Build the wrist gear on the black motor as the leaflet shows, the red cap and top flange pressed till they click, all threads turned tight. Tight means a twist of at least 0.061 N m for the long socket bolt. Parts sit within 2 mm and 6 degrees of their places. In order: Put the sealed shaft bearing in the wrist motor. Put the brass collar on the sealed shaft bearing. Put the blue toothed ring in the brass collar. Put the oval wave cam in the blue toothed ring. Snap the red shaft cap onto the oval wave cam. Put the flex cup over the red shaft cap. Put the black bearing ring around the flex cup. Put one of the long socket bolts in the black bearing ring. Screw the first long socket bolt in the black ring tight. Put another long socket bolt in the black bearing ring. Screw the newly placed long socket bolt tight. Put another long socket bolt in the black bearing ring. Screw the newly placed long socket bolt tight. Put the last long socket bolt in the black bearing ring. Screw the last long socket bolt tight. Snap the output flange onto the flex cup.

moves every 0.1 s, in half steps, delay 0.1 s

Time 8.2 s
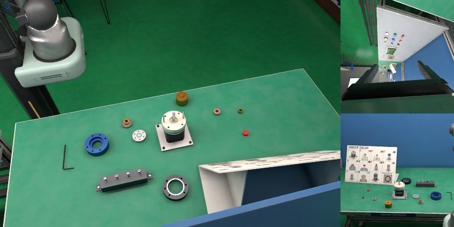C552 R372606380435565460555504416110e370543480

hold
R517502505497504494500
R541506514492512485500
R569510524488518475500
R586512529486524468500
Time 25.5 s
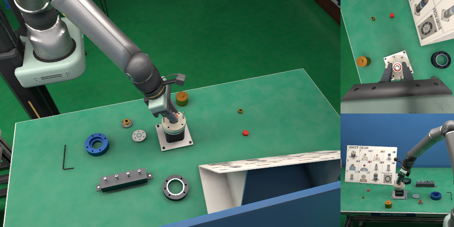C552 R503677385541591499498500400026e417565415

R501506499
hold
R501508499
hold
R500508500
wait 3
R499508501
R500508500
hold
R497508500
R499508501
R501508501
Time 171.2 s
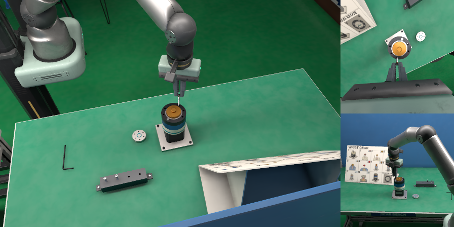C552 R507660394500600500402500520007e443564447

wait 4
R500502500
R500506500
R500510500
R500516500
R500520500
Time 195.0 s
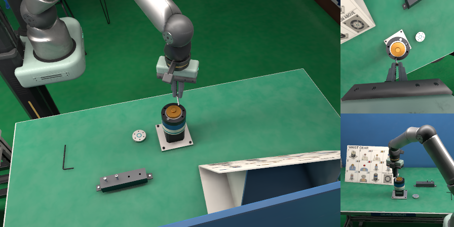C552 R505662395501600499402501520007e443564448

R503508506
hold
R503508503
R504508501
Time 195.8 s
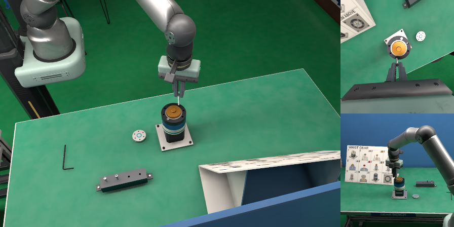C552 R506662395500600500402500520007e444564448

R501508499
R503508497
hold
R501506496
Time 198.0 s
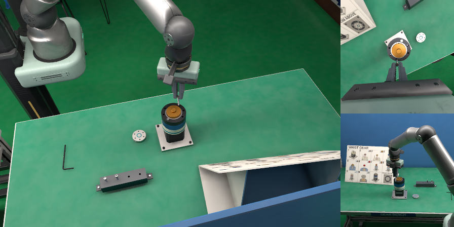C552 R506662394501600499402501520007e444564447

R496508504
R496508507
hold
hold
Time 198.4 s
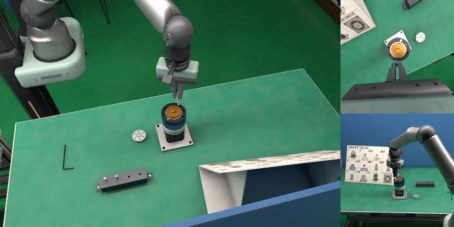C552 R505662394501600499402501520007e443564447

R499508507
hold
R500508508
hold
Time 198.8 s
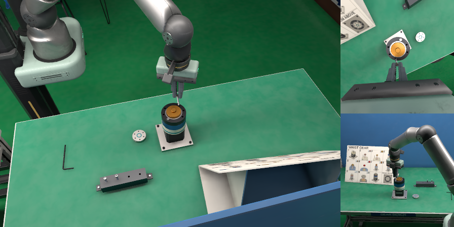C552 R505662394501600499402501520007e443564448

R500508506
R502508504
hold
R503506503
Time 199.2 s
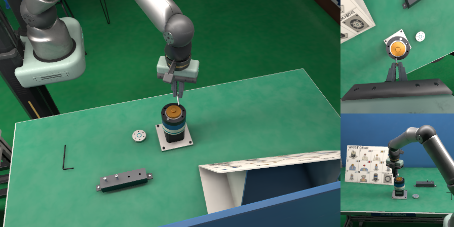C552 R506662395500600499402500520007e443564448

R504508501
R504508501
R504508501
R504508498
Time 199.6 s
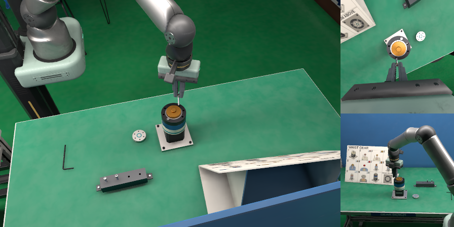C552 R506662395500600500402500520007e444564448

R503508497
R500506497
R498506496
hold
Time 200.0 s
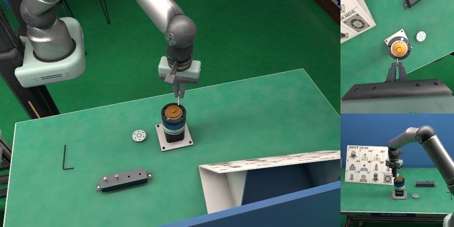C552 R507662394500600500402500520007e444565447

R497508497
R496508502
R496506502500502500500
R499506501501504501500
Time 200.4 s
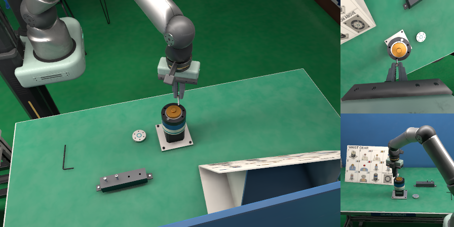C552 R506662394501600500402501520007e444564447

R500508503501500501500
R499508504501494501500
R497508503500494500500
R499508504501498501500
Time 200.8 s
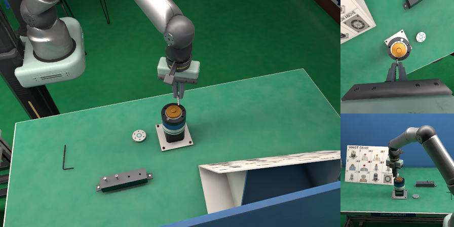C552 R506662394501600499402501519007e443564447

R499508504501504501500
R500508503501508501500
R502508504501502501500
R502508504501494501500
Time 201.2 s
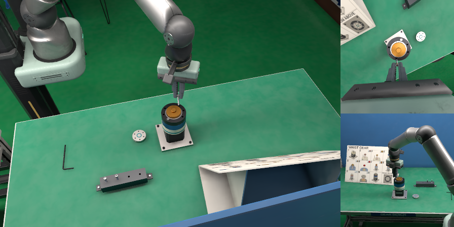C552 R506662394500600499402501522007e444564448

R500508503501492501500
R500508503503498500500
R502508504503504500500
R501508501500506500500
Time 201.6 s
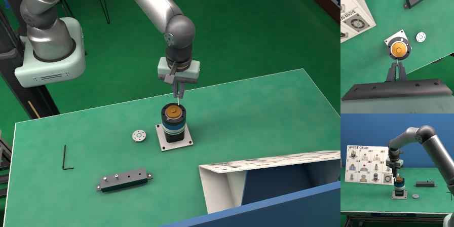C552 R506662394500600500402500520007e444564447

hold
R501506501501498501500
R501506499501494501500
R499508499
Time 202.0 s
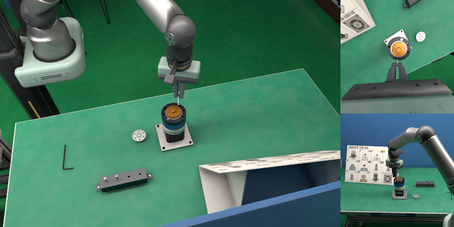C552 R506662394500600500402500519007e444565447

R499508499501502499500
R497506500500506500500
hold
R497508503500498500500
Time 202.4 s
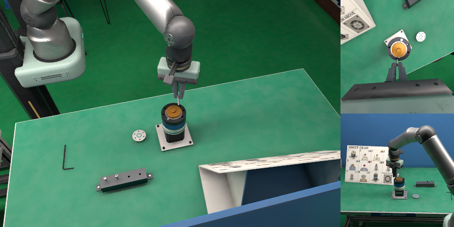C552 R506662394500600500402500521007e444564447

R496508502501494501500
R497508503
R499508504501500501500
R500508506500506500500
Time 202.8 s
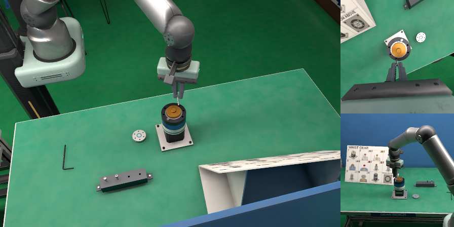C552 R506662394500600500402500519007e444564447

R500508506501506501500
R503508506501500501500
R504508504501494501500
R503508503
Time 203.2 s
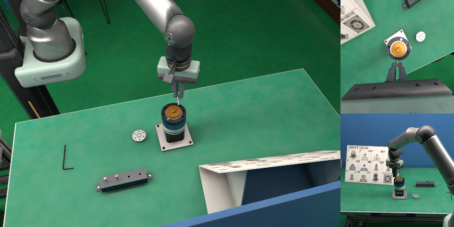C552 R506662395500600499402500520007e444564448

R503508500
R501508499501504499500
R501506496501506499500
hold
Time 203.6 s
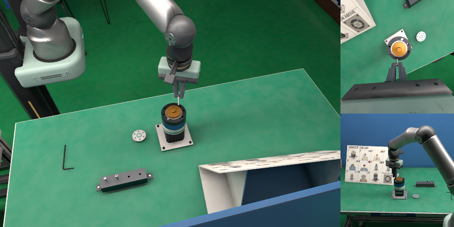C552 R506662394500600500402500521007e444564447

R500508497500496500500
R497508497499492501500
hold
R497506503501504501500
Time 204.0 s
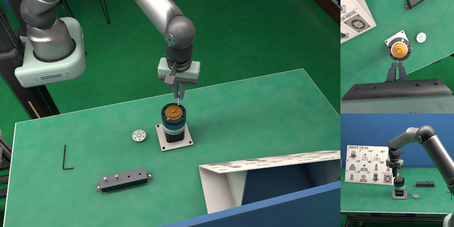C552 R506662394500600499402500518007e444565447

hold
R500506503
R500508503500502500500
hold
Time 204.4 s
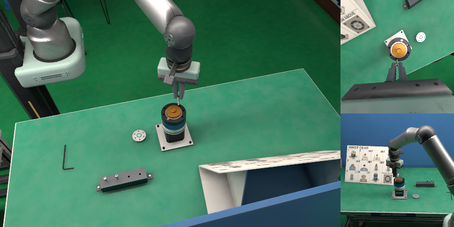C552 R506662394500600500402500521007e444565447

R501508501
R500508503
R497508503
R497508506501496501500
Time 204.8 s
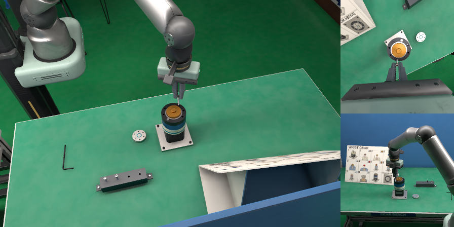C552 R506662394501600499402501522007e444564447

R497506506501494501500
R497508506
R499508507501502501500
R499508507503506503500
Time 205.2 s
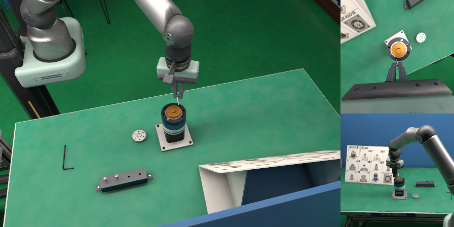C552 R506662394501600499402501519007e443564448

R500508506
R502508504503498500500
R502508504503494500500
R503508503
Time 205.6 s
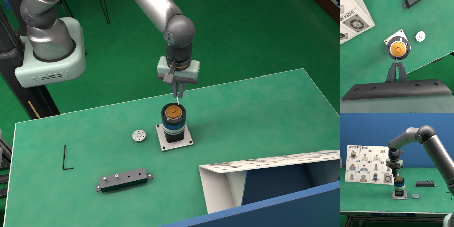C552 R506662395500600500402500520007e444564448

R504508501500500500500
R503508500500502500500
hold
hold
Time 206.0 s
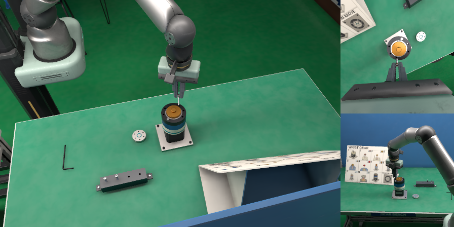C552 R506662395500600499402500520007e444564448

R501504501
R501500501
R501498499
R501498496501500499500
R501500496
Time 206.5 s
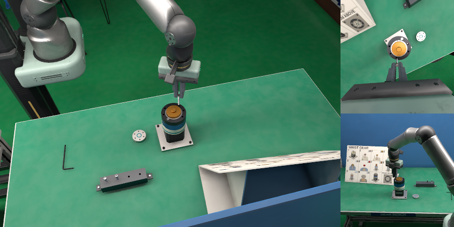C552 R506662395500600500402500520007e444564448

hold
hold
hold
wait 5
R499504499
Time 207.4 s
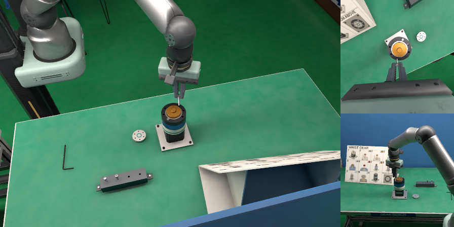C552 R507662394500600500402500520007e444565447

R499508499
R500512500
R500518500
R500500500
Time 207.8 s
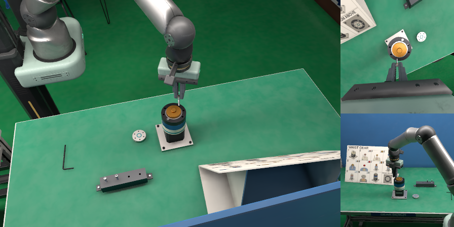C552 R507662394501600500402501520007e444565447

hold
hold
hold
hold
hold
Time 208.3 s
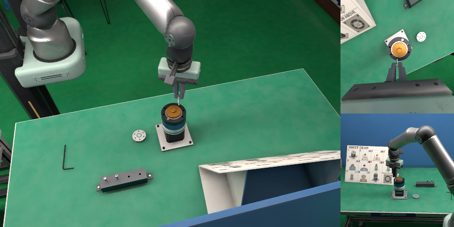C552 R506662394500600500402500520007e444565447

R500496500
R500492500
R500492500
hold
hold
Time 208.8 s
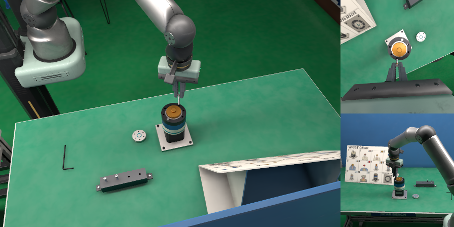C552 R506661394501600500402500520007e444564447

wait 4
R500502500499500501500
R500502500494500503500
R503502500492500503500
hold
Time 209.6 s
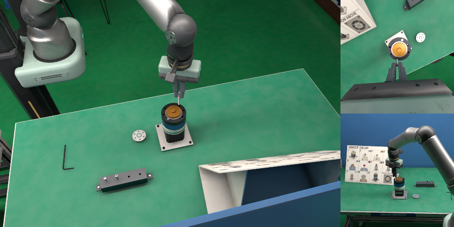C552 R507661394499600498402500520007e444564448

R499504499499500501500
R499510499
R500512500
R501510501
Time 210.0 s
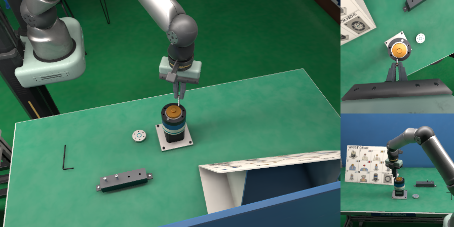C552 R507663394498600496402499520007e445565449

R500510500
R500512500
R500512500
R499512501
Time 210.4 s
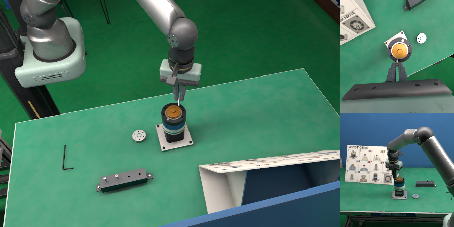C552 R507665394498600496402499520007e446566448

R499512501
R500510500
R500510500
R500512500
